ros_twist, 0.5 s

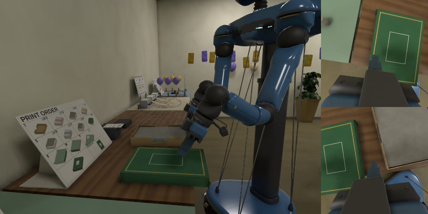R 518 16 120, 43 -25 -87, -50 -87 0, 0. L 661 262 121, 43 -25 -87, -50 -86 0, 0. Base. Camera 934 773 395, -36 -91 -19, -93 37 -4

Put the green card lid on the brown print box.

right_twist: {linear: {x: 0.100, y: 0.004, z: -0.069}, angular: {x: 0.00, y: 0.00, z: 0.00}}
right_gripper: {position: 0.000}
left_twist: {linear: {x: 0.095, y: -0.002, z: -0.069}, angular: {x: 0.00, y: 0.00, z: 0.00}}
left_gripper: {position: 0.000}
cmd_vel: {linear: {x: 0.000, y: 0.000}, angular: {z: 0.000}}
